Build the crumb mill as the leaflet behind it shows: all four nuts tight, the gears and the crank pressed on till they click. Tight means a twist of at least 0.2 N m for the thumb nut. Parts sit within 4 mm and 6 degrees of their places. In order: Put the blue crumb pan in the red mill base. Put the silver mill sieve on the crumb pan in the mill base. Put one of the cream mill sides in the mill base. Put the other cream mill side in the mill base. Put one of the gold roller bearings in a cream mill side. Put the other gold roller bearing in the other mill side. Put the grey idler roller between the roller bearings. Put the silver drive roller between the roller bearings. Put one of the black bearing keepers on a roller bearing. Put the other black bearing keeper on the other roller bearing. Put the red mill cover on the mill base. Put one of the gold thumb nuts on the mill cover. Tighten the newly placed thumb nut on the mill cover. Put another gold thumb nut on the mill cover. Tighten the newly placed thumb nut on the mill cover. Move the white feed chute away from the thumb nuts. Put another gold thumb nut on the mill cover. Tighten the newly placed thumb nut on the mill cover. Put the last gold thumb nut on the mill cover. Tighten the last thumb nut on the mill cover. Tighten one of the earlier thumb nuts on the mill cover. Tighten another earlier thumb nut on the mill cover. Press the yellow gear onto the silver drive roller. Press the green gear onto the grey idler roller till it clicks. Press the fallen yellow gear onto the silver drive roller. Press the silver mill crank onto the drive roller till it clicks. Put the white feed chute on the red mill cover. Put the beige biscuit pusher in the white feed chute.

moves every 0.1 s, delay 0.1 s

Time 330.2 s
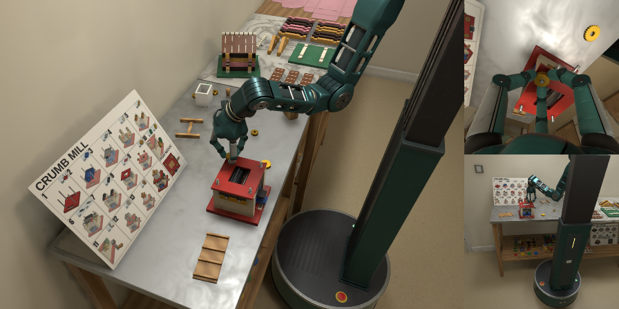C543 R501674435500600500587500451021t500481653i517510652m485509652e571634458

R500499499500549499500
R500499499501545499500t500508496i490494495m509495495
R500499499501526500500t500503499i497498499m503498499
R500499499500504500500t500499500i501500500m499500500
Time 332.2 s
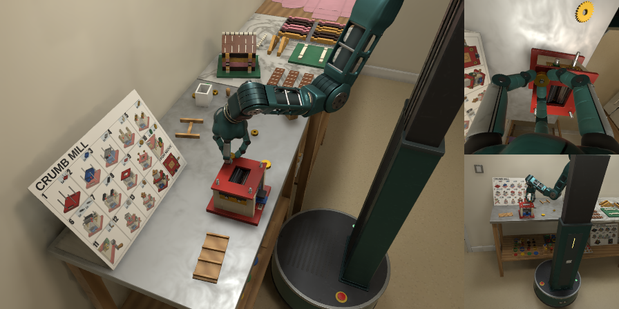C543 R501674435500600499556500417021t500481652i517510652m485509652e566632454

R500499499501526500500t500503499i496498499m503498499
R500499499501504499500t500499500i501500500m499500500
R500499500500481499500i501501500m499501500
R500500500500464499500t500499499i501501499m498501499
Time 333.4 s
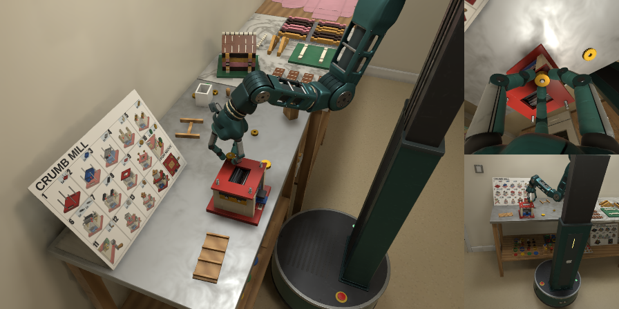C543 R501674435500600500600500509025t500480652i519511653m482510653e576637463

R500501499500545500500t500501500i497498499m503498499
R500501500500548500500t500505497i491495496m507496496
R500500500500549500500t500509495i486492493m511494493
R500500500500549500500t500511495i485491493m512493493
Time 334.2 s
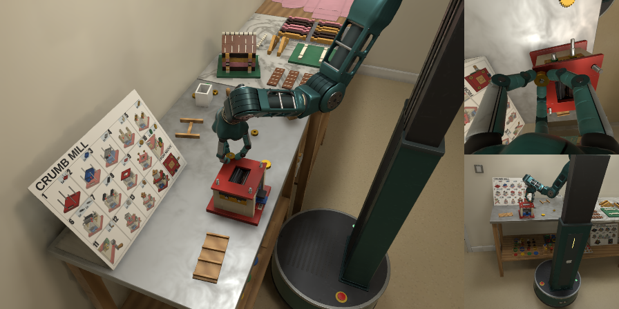C543 R501674435500600500537500407021t500481652i517510652m485509652e563630452

hold
hold
hold
hold
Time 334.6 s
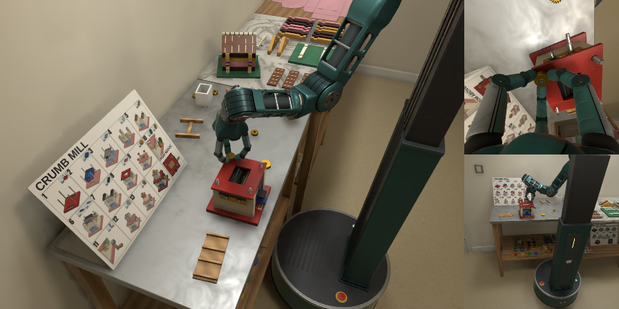C543 R501674435500600500533500406021t500481652i517510652m485509652e562630452

R501499499
R501500499
hold
Ri487491493
Ri488491493
Ri488491493m511493494
R501500500500499500500t500505498i494495497m506496497
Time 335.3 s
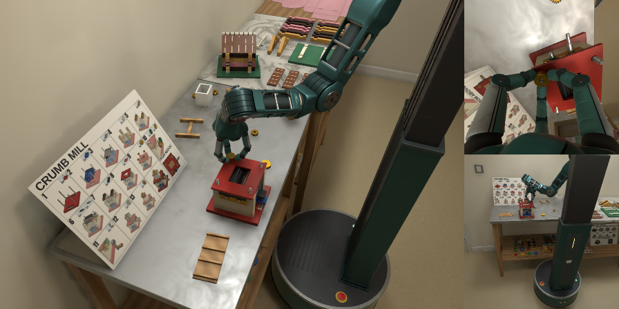C543 R501674435500600500533500406021t500481652i517510652m485509652e563630452

R502500500500497500500t500501500i500500501m501500500
R502500500500488500500t500499500i501500500m499500500
R502500500500474499500t500498500i501501500m499501500
R502500500500463500500t500498499i502501499m498501499
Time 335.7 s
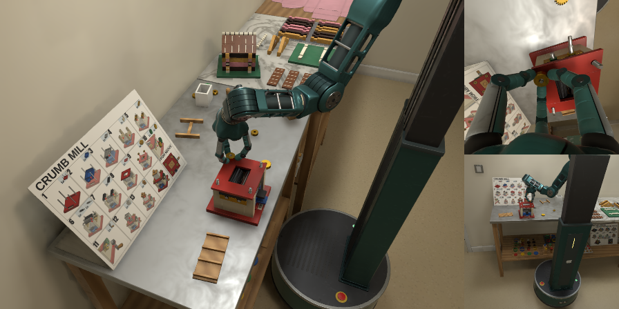C543 R501674435500600500558500418026t500478653i518510652m483510652e565631454

R501500501500459500500t500498500i503502500
R500500501500458500500t500498500m498501500
R500500500500457500500t500498500
R500500500500467501500t500499500i501501500m497502501
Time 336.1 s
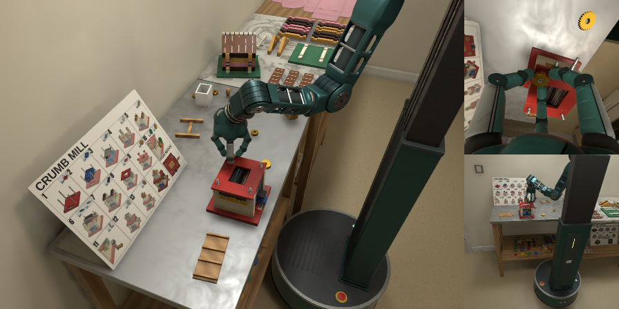C543 R502674435501600500592500462030t500476652i521512652m481511652e573635459

R500500501500484501500
hold
Rt500499500
Rt500505500i496498500m504498500
hold
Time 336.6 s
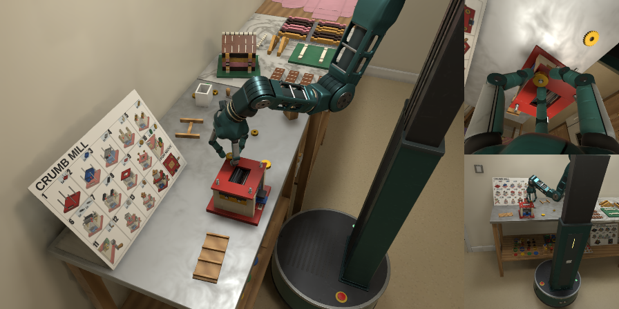C543 R502674435500600500597500475031t500476652i521512652m479512652e574636461

Rt500505500i496498500m504497500
R500500500t500499500i496498500m504497500
Rt500499500i496498500m504497500
Rt500506498i495497498m505497498
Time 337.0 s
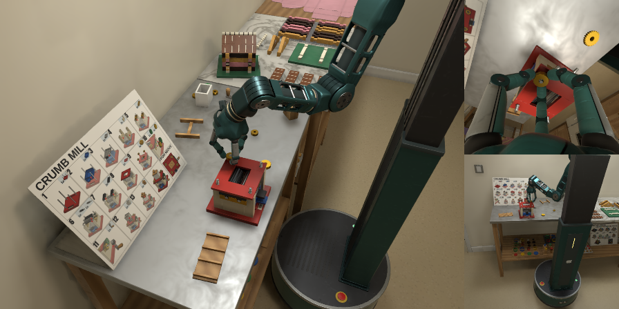C543 R502674435500600500597500475024t500478653i517510653m483510653e574636461

Rt500516493i484491490m516491490
Rt500524488i474485482m526485481
R500500500499505500500t500525486i471484479m529484478
R500499500499515500500t500524487m528484480
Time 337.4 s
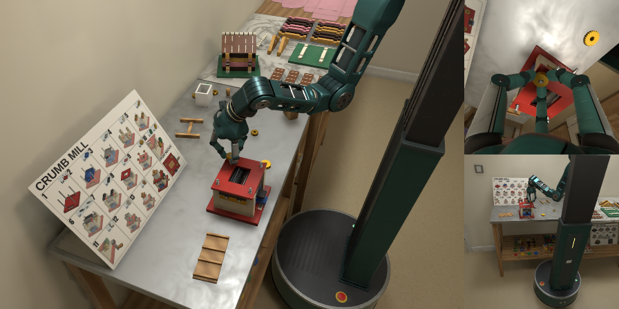C543 R502674435500600500596500472020t500481652i516509652m485509652e574636461

R500499500500523500500i472484480
R500499500501526500500
R500499500500528500500
R501499500500528500500
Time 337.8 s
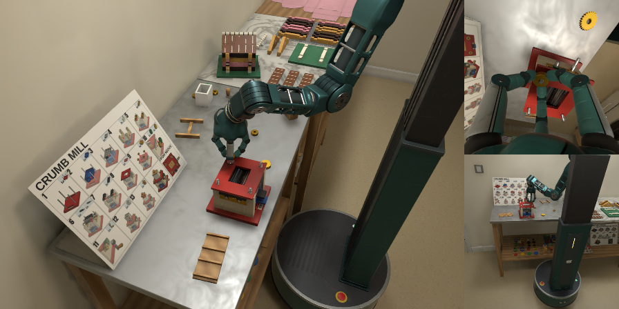C543 R501674435500600500579500439020t500481652i515509652m485509652e571634457

R501499500500528500500
R501499500500528499500
R501499500500527499500
R501499500500524500500
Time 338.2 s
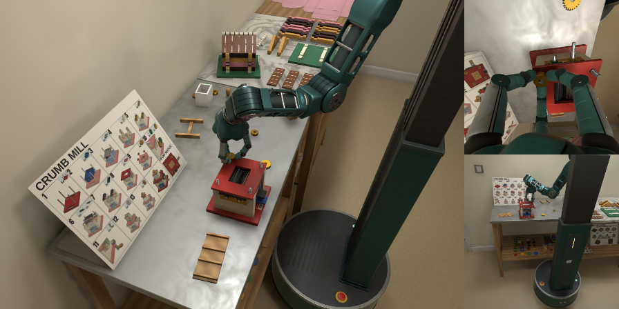C543 R501674435500600500547500412020t500481652i515509651m485509652e565631453

R501499501500517500500
hold
hold
hold
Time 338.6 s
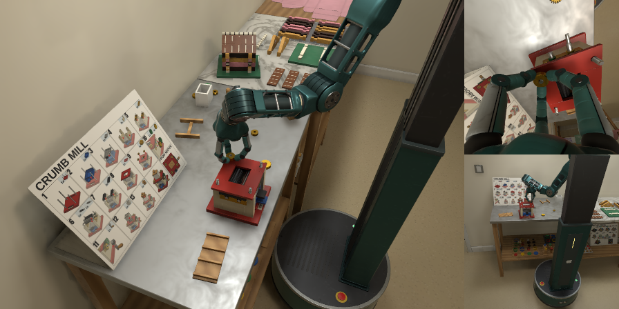C543 R501674435500600500533500406021t500480652i516509652m484509652e563630452

Rt500513495i485492492m515492492
Rt500499500i499500500m501500500
Ri501500500m499500500
Rt500499500i501501500m499500500
Rt500499499i501501499m499500499
Rt500498499i502501499m499501499
Rt500496500i503502500m498501499
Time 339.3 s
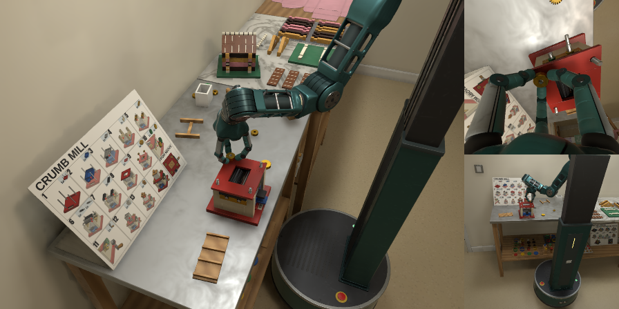C543 R502674435500600500534500406027t500477652i518510651m481511652e563630452

Rt500498500
hold
Rm498501500
R500500500500499500500i502501501
R500500500500497500500t500499501m498501501
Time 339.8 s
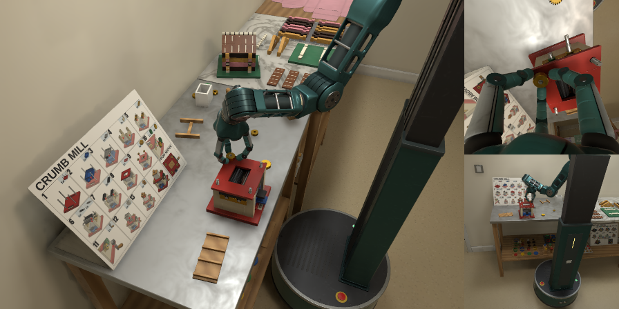C543 R502674435500600500534500406031t500476652i520512652m480512652e563630452

R500500501500488500500
R500500501500474500500
R500500500500464500500
R500499500500459500500
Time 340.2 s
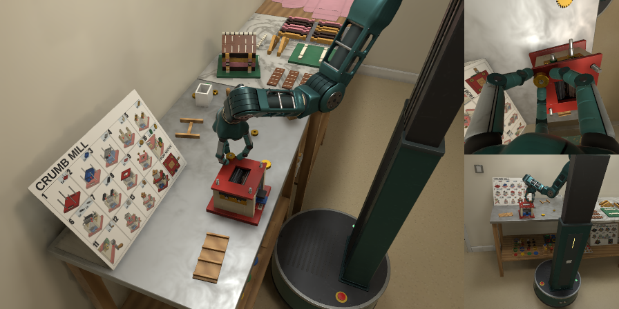C543 R501674435500600500564500423034t500475653i521512653m478513653e567632455

R501500501500458500500
R501500501500457501500
R500500500500467501500
R499500500500484501500
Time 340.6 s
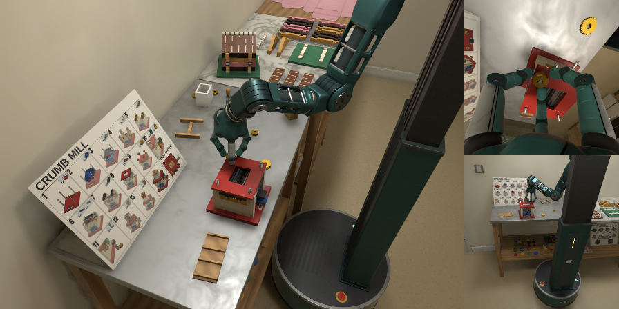C543 R502674435500600500595500468034t500475653i521512653m478513653e574636460

hold
hold
Rt500506500i495497500m505497500
hold
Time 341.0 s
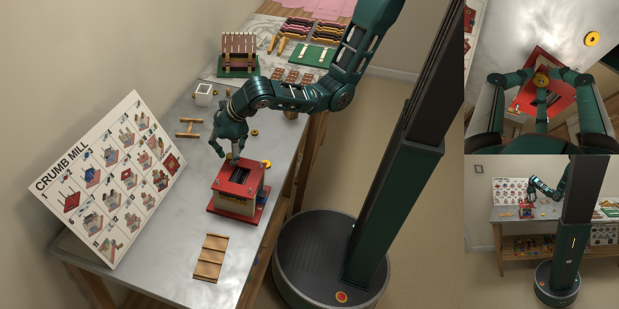C543 R501674435499600500597501475034t500475653i521512653m478513653e575636461

Rt500506500i495497500m505497500
Rt500501500i495497500m505497500
Rt500502499i498499499m502499499
Rt500511495i487493493m512493493
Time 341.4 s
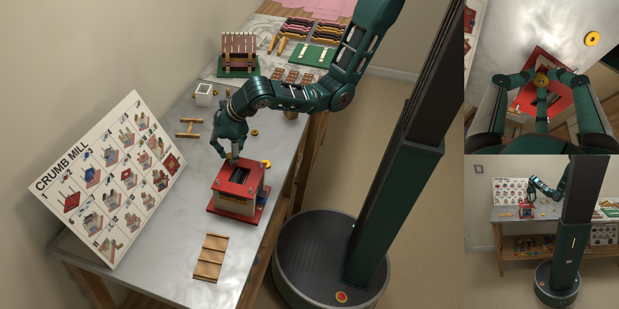C543 R501674435499600500597501475024t500479653i517510653m483510653e575636461

Rt500521490i477487485m523487485
Rt500526485i470483478m529483479
R501499501500505500500t500525486i471483479
R501499500500515500500
R501499500500523499500
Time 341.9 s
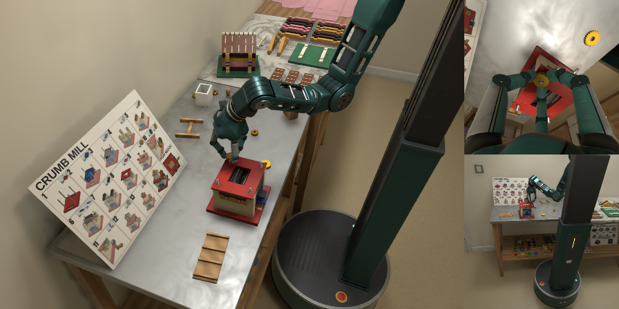C543 R501674435499600500595501470020t500482652i515509652m484509652e574636460

R501499500500527500500
R501499500500528500500
R501499500500528500500
R501499500500528500500
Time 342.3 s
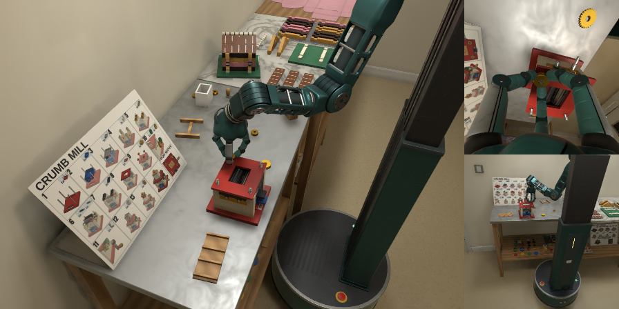C543 R501674435499600500576500435020t500482652i515509652m484509652e569633456

R501499500500529500500
R501499500500527499500
R501499500500524499500
R501499501500517500500
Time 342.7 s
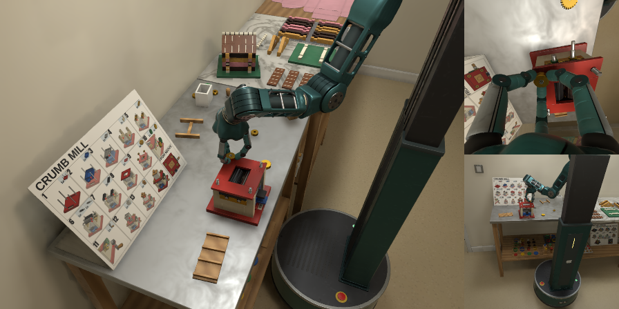C543 R501674435500600500544500410020t500481652i515509652m484509652e564630453

R501499501500508500500
hold
hold
Rt500519490i479487486m523487486
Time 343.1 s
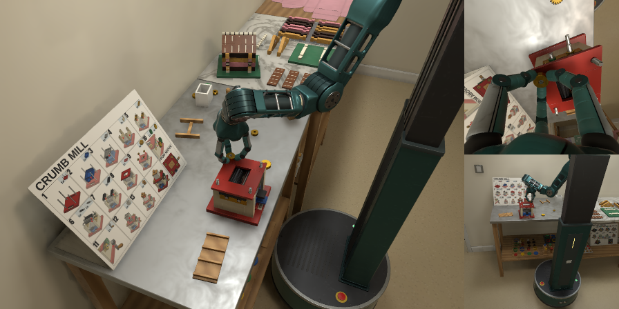C543 R502674435500600500534500406021t500481652i515509652m483510652e563630452

Rt500506497i492495496m508495496
Rt500499500i501500500m501500500
Rt500499500m499500500
Rt500499500i502501500m499500500
Rt500498500i502501500m499501500
Rt500496500i505503500m497501499
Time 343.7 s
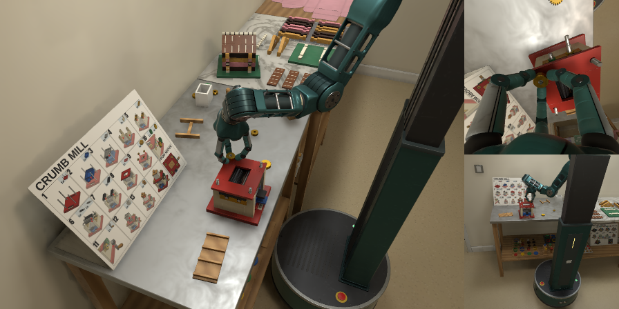C543 R502674435500600500534500406026t500479653i517510652m481511653e563630452

Rm497502499
hold
Rm499501500
hold
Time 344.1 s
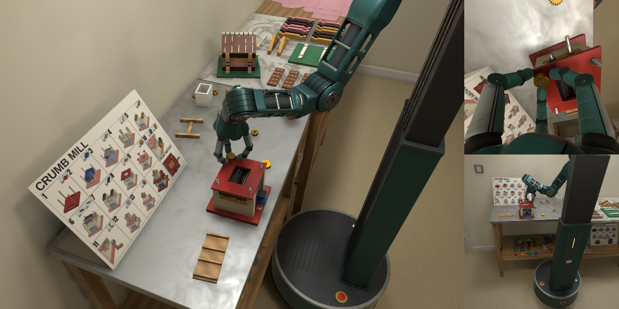C543 R502674436500600500534500406034t500475653i521512652m478513652e563630452

R499500500500498500500
R499500500500494500500
R500500500500481500500
R501500500500468500500
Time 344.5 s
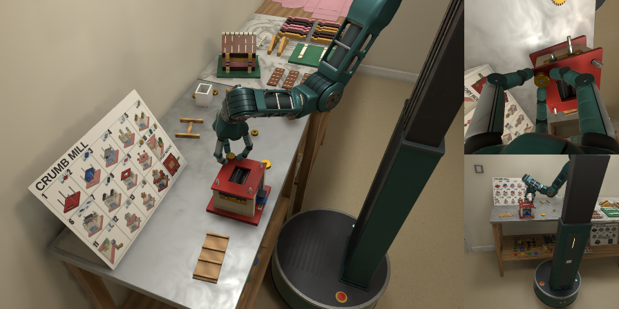C543 R501674435500600500546500411034t500475653i522512652m478513652e565631453

R501500501500461500500
R501500501500458500500
R500500501500457500500
R500500500500460501500
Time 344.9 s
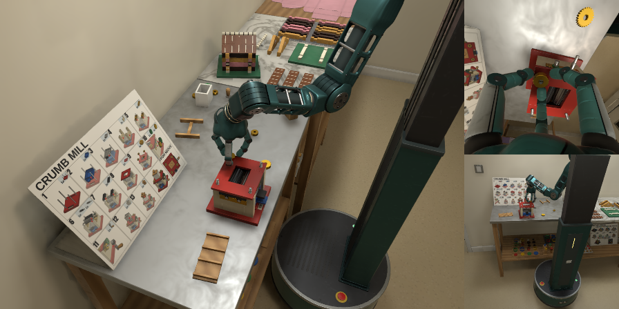C543 R502674436501600500589500455034t500475653i522512652m478513652e572635459

R500500500499476501500
R500500500499492500500
R500500500500499500500
Rt500503500i498499500m502499500
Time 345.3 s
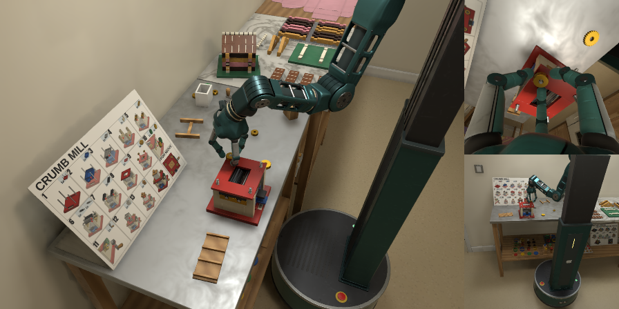C543 R501674435500600500597500475034t500475653i522512652m478513652e574636461

Rt500505500i496498500m503498500
Rt500505500m503498500
Rt500505500i496498500m503498500
Rt500501499i496498500m503498500
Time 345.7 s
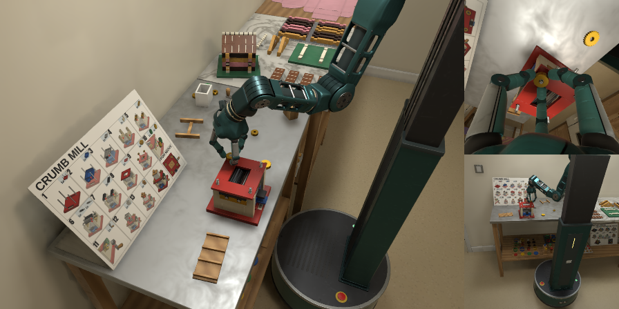C543 R501674435500600500597500475024t500480653i517510653m482511652e574636461

Rt500500499i496498500m503498500
Rt500502499i499500500m501500500
Rt500512496i489494494m511494495
Rt500521491i478487486m521488487
Rt500526486i471483479m528483480
R501500500500501500500i472484480
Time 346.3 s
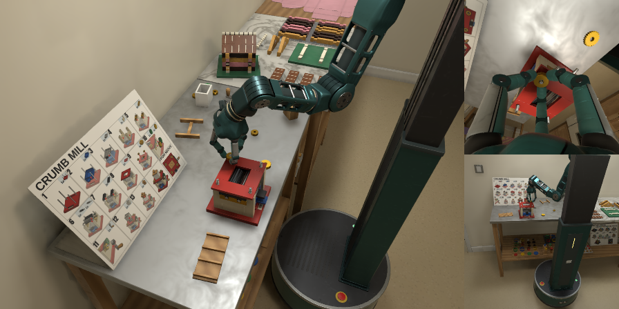C543 R501674436500600500597500475020t500482652i515509652m483510652e574636461

R501499500500509500500
R501499500500519500500
R501500500500525500500
R501499500500528500500
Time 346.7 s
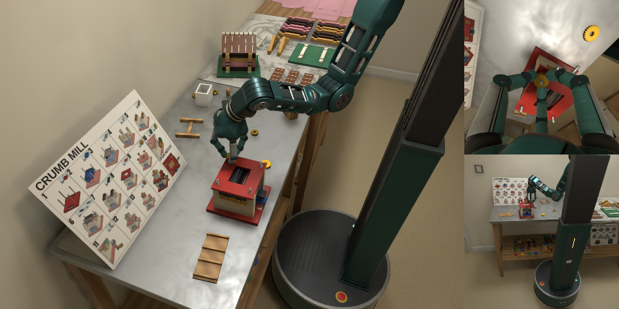C543 R501674436499600500590501457020t500482652i515509652m484509651e572635459

R501499500500529500500
R501499500500529499500
R501499500500529499500
R501499500500529500500
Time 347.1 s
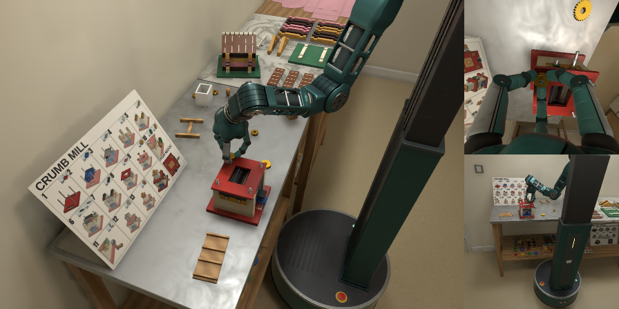C543 R501674436500600500565500424020t500482652i515509652m483510651e567632455

R500499500500526500500
R498499499500522500500i476486483
R498499500500514500500
Ri475486482m529482480
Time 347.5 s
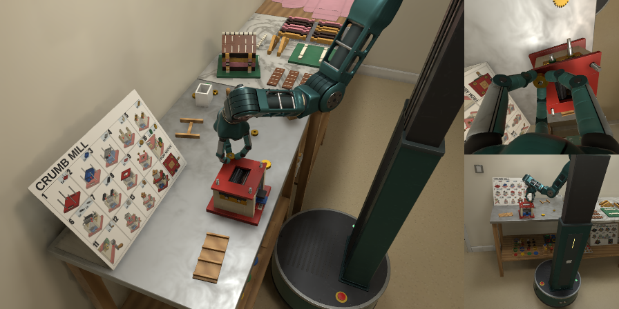C543 R502674436500600500534500406020t500483652i514508651m482510652e563630452

hold
hold
Rt500512494i486492492m515491492
Rt500501500i499500500m501500500
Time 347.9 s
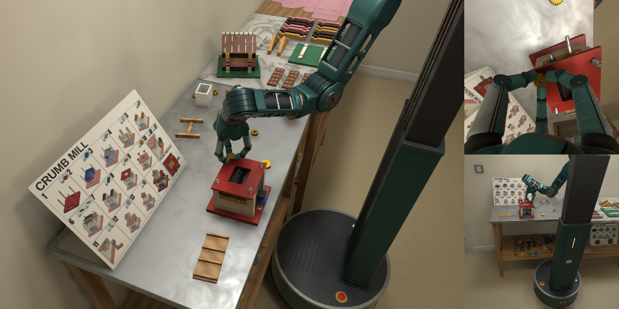C543 R502674436500600500534500406020t500482652i515509651m482510652e563630452

Rt500499500i501500500m499500500
Rt500499500i501500500m499501500
Rt500498499i501500499m499501499
Rt500498499i501501499m498501499
Rt500496500i503502500m497502500
Rt500497500i502501500m498501500
Rt500497500i503501500
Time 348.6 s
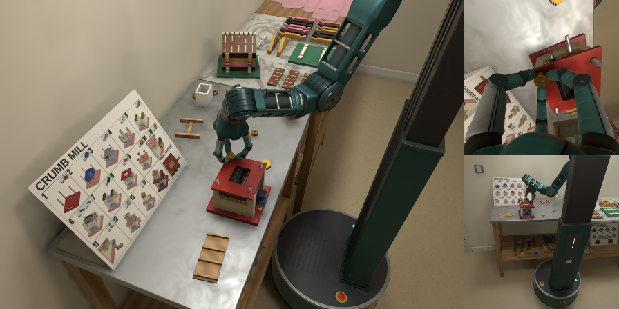C543 R502674436500600500534500406031t500476652i519511651m478513652e563630452

R500500500i502501500
R500500500500499500500i502501501m500500501
R499500499500497500500i502501501
R499500499500488500500
R500500500500474500500
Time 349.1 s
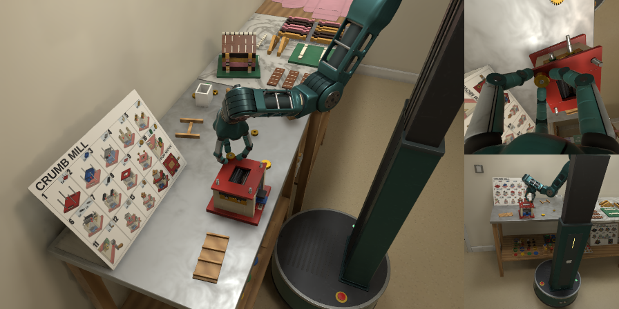C543 R501674435500600500538500407033t500475652i521512652m478513652e564630453

R501501500500464500500
R501500501500459500500
R500500501500457500500
R500500501500457500500
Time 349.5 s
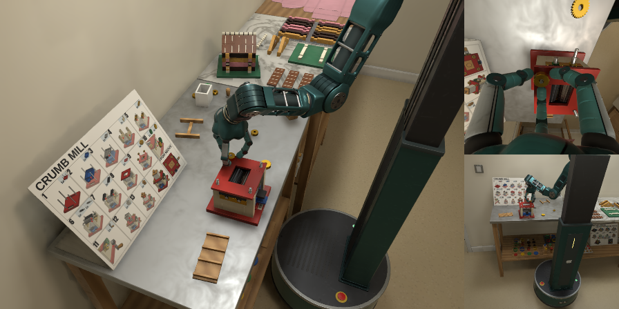C543 R501674435500600500585500448034t500475652i522512652m478513652e571634458

R500500500500467501500
R500500500500484501500
R500500500
hold
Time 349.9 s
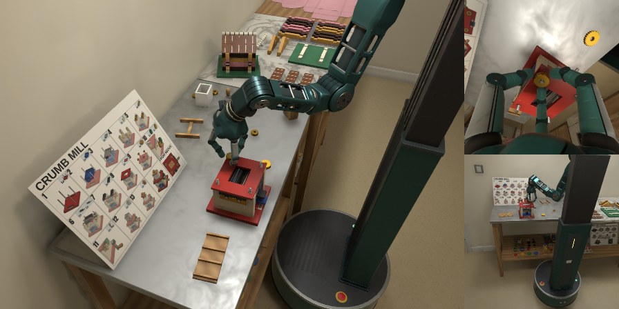C543 R501674435500600500597500476034t500475652i522512652m478513652e574636461

Rt500504500i496498500m504497500
hold
Ri496498500m505497500
Rt500504501i496498500m505497500
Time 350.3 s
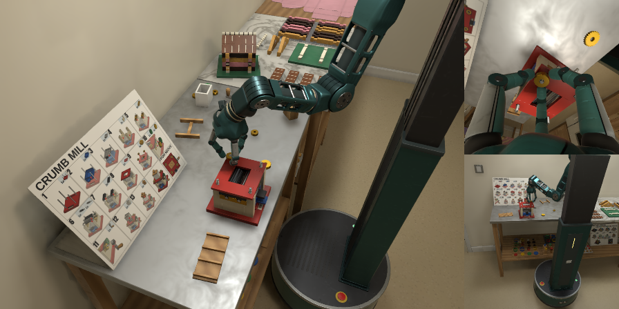C543 R501674435500600500597500475027t500479652i519511652m481511653e574636461

Ri496498500m505497500
Rt500499500i499500500m502499499
Rt500508496i488493494m513493493
Rt500518490i477487486m523487485
